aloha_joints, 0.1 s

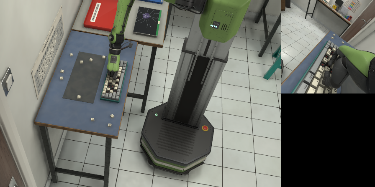R joints -57 55 86 11 49, 149 -456 28, -1 2 -100, 99 14 -1, 10, tips 18 28 107, 18 63 108, 7 44 64, -10 42 57. Torso joints 865. Base. Camera 1375 -138 1517, -61 -8 -79, -26 96 10
[-1.003, 0.960, 1.503, 0.184, 0.858, 0.11, 0.018, 0.028, 0.107, 0.018, 0.063, 0.108, 0.007, 0.044, 0.064, -0.010, 0.042, 0.057, 0.865, 0.000, 0.000, 0.000]

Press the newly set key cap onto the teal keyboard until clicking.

[-1.003, 0.960, 1.503, 0.184, 0.858, 0.11, 0.017, 0.029, 0.107, 0.017, 0.065, 0.108, 0.007, 0.044, 0.069, -0.010, 0.041, 0.061, 0.865, 0.000, 0.000, 0.000]
